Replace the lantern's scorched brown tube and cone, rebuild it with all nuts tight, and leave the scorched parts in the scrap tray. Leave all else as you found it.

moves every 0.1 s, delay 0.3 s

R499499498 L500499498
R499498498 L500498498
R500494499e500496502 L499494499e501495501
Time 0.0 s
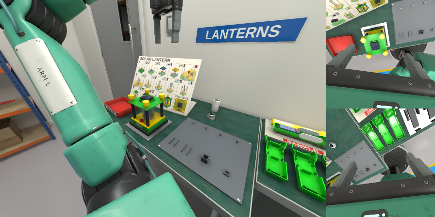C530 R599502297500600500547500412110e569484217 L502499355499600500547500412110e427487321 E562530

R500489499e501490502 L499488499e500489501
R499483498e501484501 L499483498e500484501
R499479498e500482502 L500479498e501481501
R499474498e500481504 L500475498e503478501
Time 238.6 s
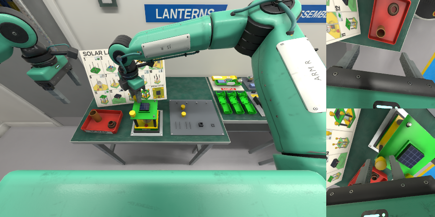C552 R469594334500600500578501437038e561522326 L410577324500600500502500400090e344547265 E500552

R501499499501438500500
R501499499501438500500
R501499499500439500500e499511503
R501499499500447500462
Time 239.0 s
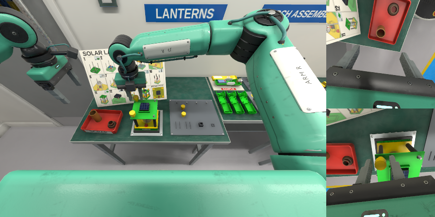C552 R469593333500600500598500522038e562528328 L410577324500600500502500400090e344547265 E500552

R501500499500489500500
R501500499500534500500
R501499499500557500500e498488497
R501499499500561500500
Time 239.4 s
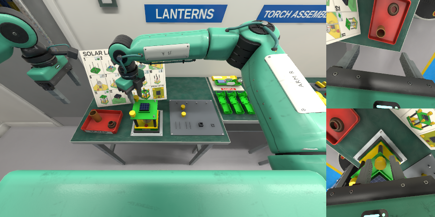C552 R469594333500600500547500588037e562534329 L410577324500600500502500400090e344547265 E500552

R501499499500561500500
R501499499500561500500
R501499499499561500500e496486496
R501499499499562500500
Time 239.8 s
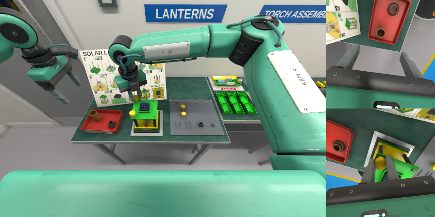C552 R469594333500600500591500541023e562530328 L410577324500600500502500400090e344547265 E500552

R501499499500562500500
R501499499500561500500
R501499499500561500500e494483493
R501499499500561500500
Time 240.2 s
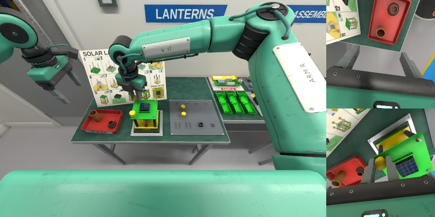C552 R469594334500600500589501454023e561524326 L410577324500600500502500400090e344547265 E500552

R501499499500561500500
R501499499500561500500e492482492
R501499499500561500500
R501499499500562500500
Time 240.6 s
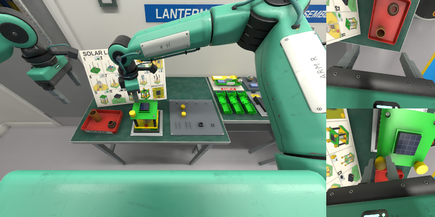C552 R469594334500600501509501400023e559515323 L410577324500600500502500400090e344547265 E500552

R501499499499562501500e489481488
R501500499500561501500
R501499499500561500500
R501500499500561500500
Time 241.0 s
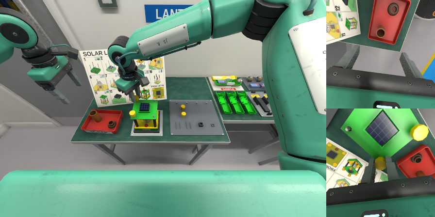C552 R469594334500600501427501432023e555506318 L410577324500600500502500400090e344547265 E500552

R501500499500561500500
R501500499500561500500e481480482
R501500499500561500500
R501500499500557500500
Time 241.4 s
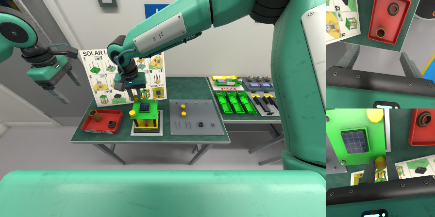C552 R469594334500600501401500514023e550497312 L410577324500600500502500400090e345547265 E500552

R501500499500536500500
R501500499500514500500
hold
hold
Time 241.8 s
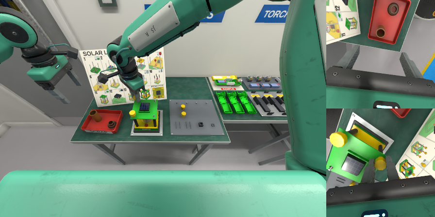C552 R469594334500600500444500583023e543490305 L410577324500600500502500400090e345547265 E500552

R501500499500474500515
R501500499500449500500
R501499499500439500500
R501498500501439500500
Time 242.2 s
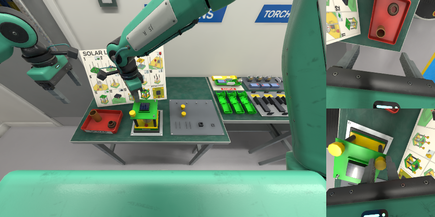C552 R469594334500600500449500586023e543490304 L410577324500600500502500400090e345547265 E500552

R501499499501439500500
R501499499500439500500e512522517
R501499499500439500500
R501499499500439500500
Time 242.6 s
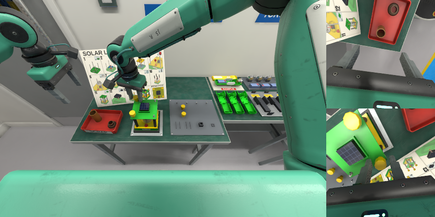C552 R469594334501600501403500523038e550498312 L410577324500600500502500400090e345547265 E500552

R501500499500439500500
R501499499500439500500e508521511
R501499499500439501500
R501499499500439501500
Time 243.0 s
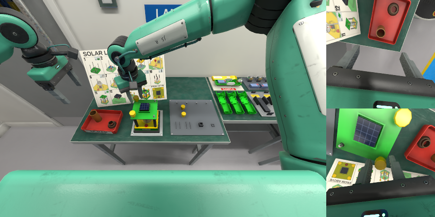C552 R469594334500600501429501430038e557510320 L410577324500600500502500400090e345547265 E500552

R501500499501439500500e504519509
R501500499501439500500
R501499499500439500500
R501499499500439500500
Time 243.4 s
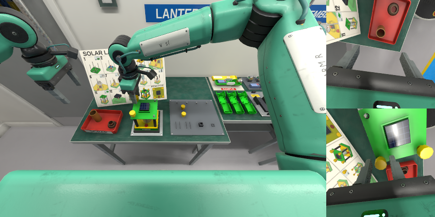C552 R469594334499600500511500401038e560517324 L410577324500600500502500400090e344547265 E500552

R501499499500439500500e501515505
R501499499501438500500
R501499499501438500500
R501499498500439500500
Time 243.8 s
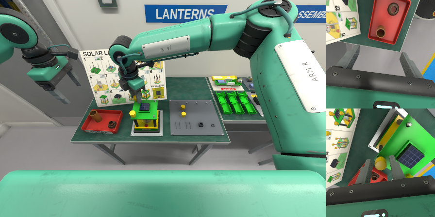C552 R469594334500600500584500446038e561525327 L410577324500600500502500400090e344547265 E500552

R501500499500439500500e499513503
R501499499500439500500
R501499499501439500500
R501499499501447500462
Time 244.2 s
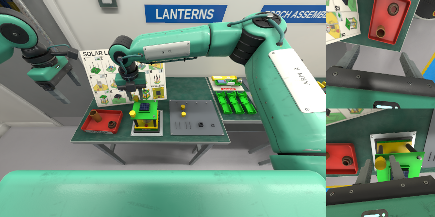C552 R469594333500600500597500522038e562530328 L410577324500600500502500400090e344547265 E500552

R501500499500489500500
R501499499500534500500e497494499
R501499499500556500500
R501499499500561500500e498487497
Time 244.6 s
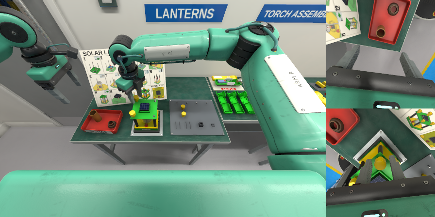C552 R469594333500600500547500588030e562534329 L410577324500600500502500400090e344547265 E500552

R501499499499562500500
R501499499499562500500
R501499499500561500500e497486496
R501499499500561500500
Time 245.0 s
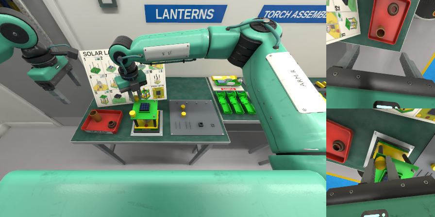C552 R469594333500600500595500531023e562529328 L410577324500600500502500400090e344547265 E500552

R501499499500561500500
R501499499500561501500e496484494
R501499499500561501500
R501499499500562500500
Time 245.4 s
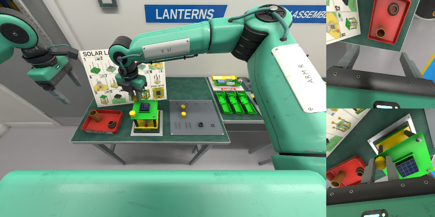C552 R469594333500600500589500454023e561525327 L410577324500600500502500400090e344547265 E500552

R501499499500562500500
R501499499500561500500e492482492
R501499499500561500500
R501499499500561500500
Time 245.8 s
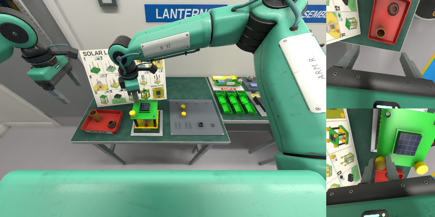C552 R469594333500600501520501402023e560518324 L410577324500600500502500400090e344547265 E500552

R501499499500561500500e489481489
R501499499500561500500
R501499499500561500500
R501499499500561500500e486480485
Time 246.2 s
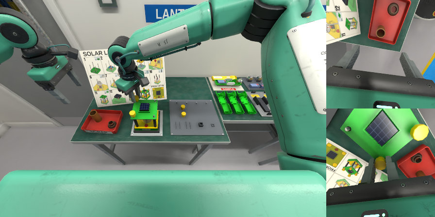C552 R469594334500600501427501431023e556507319 L410577324500600500502500400090e344547265 E500552

R501499499500561501500
R501500499500561500500
R501500499500561500500
R501500499500557500500
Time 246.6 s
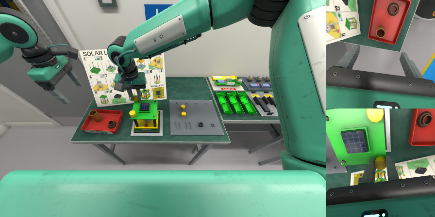C552 R469594334501600501401500514023e550498312 L410577324500600500502500400090e344547265 E500552

R501500499500537500500
hold
hold
hold
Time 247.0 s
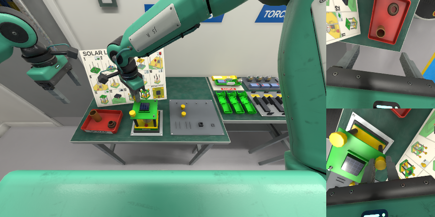C552 R469594334500600500444500583023e544491306 L410577324500600500502500400090e345547265 E500552

R501499499500475500515
R501499499500450500500e512516517
R501499499500439500500
R501499499501438500500
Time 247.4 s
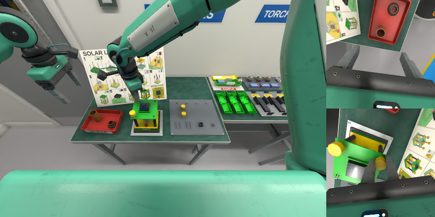C552 R469594334501600500446500584023e545492307 L410577324500600500502500400090e345547265 E500552

R501499499501439500500
R501499499500439500500
R501500499500439500500
R501500499500439501500e510522513
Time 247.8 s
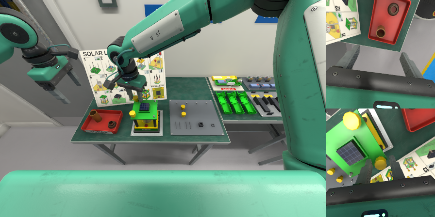C552 R469594334501600501403500523038e550498313 L410577324500600500502500400090e345547265 E500552

R501499499500439501500
R501499499501439500500
R501499499501439500500
R500499499500439500500
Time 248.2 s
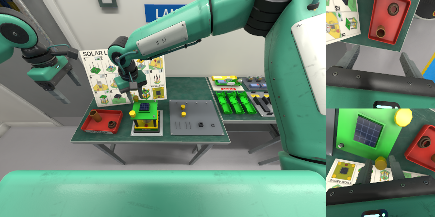C552 R469594333500600501422500438038e556508319 L410577324500600500502500400090e344547265 E500552

R500499499500439500500e504519508
R501500499500439500500
R501499499500439500500
R501499499500439500500e502517506
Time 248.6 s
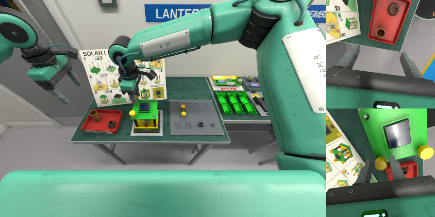C552 R469594333500600500511500401038e560518324 L410577324500600500502500400090e344547265 E500552

R501499499501439500500
R501499499501438500500
R501500499500438500500
R501499499500439500500e500513504
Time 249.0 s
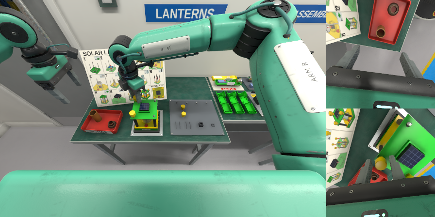C552 R469594333500600500578500437038e561524326 L410577324500600500502500400090e344547265 E500552

R501499499500439500500
R501499498500439500500
R501500499500439500500
R501499500501447500462e499509502
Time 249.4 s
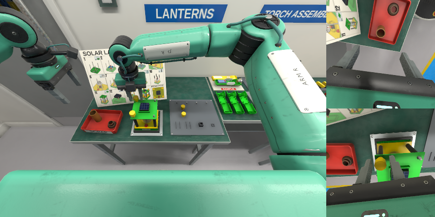C552 R469594333500600500594500533038e562531328 L410577324500600500502500400090e344547265 E500552

R501499499501489500500
R501499498500534500500
R501499499500556500500e499489497
R501499499500561500500
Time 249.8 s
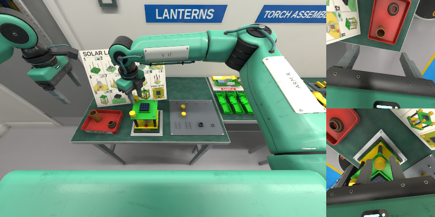C552 R469594334500600500547500588030e562535329 L410577324500600500502500400090e344547265 E500552

R501499499499562500500
R501499499499561501500e498488497
R501499499500561501500
R501499499500561500500
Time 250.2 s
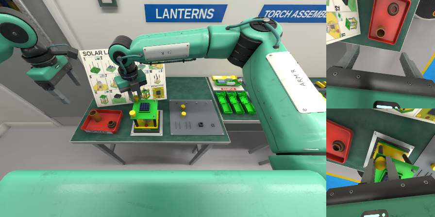C552 R469594334500600500595500531023e562530328 L410577324500600500502500400090e345547265 E500552

R501499499500561501500
R501499499500561501500e496485495
R500499499500562500500
R500499499500562500500
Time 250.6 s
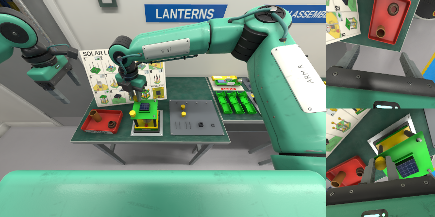C552 R469594334500600500589500454023e561525327 L410577324500600500502500400090e344547265 E500552

R501499499500561500500e494483493
R501499499500561500500
R501499499500561500500
R501499499500561500500e491482490
